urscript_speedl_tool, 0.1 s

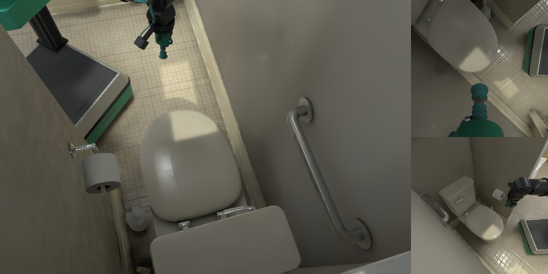R -77 780 593, -1 98 -22, -95 6 29, 40. Camera 1714, 5 92 40, 100 -6 0

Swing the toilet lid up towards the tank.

speedl(in_tool([-0.122, 0.034, 0.200, 0.14, 0.18, -0.27]), a=5)
rq_move(0)
